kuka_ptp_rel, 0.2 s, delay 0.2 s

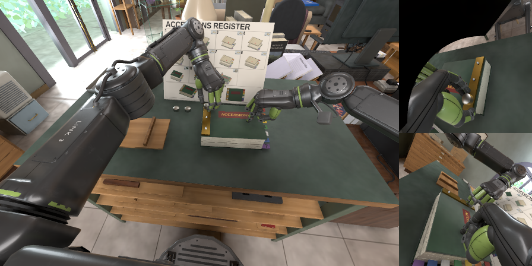R joints 81 53 -80 96 126 -49 -51, 495 -115 68, 7 35 -93, 20 91 36, 0, tips 21 44 80, 17 52 126, 6 44 75, -10 40 66, -20 34 61. L joints 92 -2 -76 21 114 -110 -106, 547 37 78, 0 -1 -100, 73 69 -1, 33, tips 16 -22 124, 24 -70 125, 6 -71 126, -10 -40 66, -21 -39 60. Torso joints 330. Base. Head 7 49. Camera 98 8 436, 65 8 -75, 12 -99 0

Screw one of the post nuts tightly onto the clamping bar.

L: PTP_REL {A1 -1.07, A2 8.45, A3 -0.90, A4 15.34, A5 2.04, A6 11.24, A7 17.23}
L: GRIP(33.6)
